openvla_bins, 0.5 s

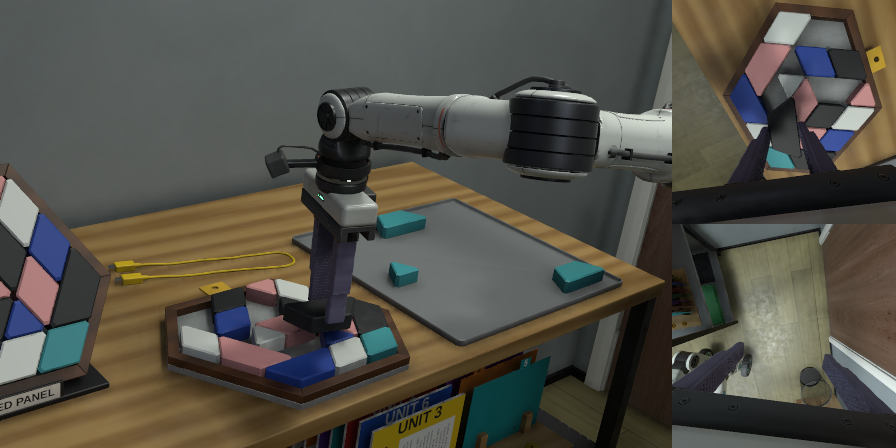R 909 -190 1880, -11 91 40, 92 -5 39, 128. L -12 103 1300, -11 91 40, -40 -41 82, 46. Base. Camera 692, 11 -91 -39

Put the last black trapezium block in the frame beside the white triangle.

128 128 128 128 128 128 255 106 140 117 133 76 105 71 128 128 128
